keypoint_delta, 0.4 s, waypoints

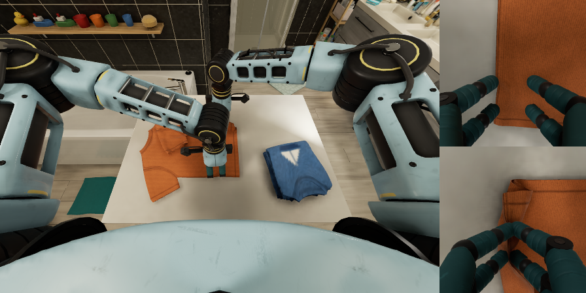R 6 456 381, 0 100 1, 0 1 -100, 0, tips 18 -4 131, 19 5 132, -19 3 132, -19 -12 132. L -14 464 192, 0 100 -1, -8 1 100, 29, tips 19 23 131, 19 -23 131, -19 -23 131, -19 23 131. Base. Head 0 60. Camera 517, 0 87 50, 100 0 0

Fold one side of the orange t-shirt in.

R500501488500499512500501503t500528480i500458463m500458463r500543468 L442478497493501495504501505t500500500i500500501m500501500r500500500 B500500500
